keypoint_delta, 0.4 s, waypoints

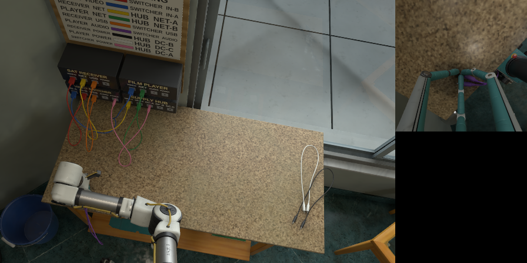R -346 1407 384, 0 100 5, -4 5 -100, 6, tips 0 -13 199, 6 3 200, -7 4 200. Base. Camera 1419, 8 89 44, 100 -8 0

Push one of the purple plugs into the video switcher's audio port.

R500501500499500495500500506t500500500i489496496m509497496 B500500500
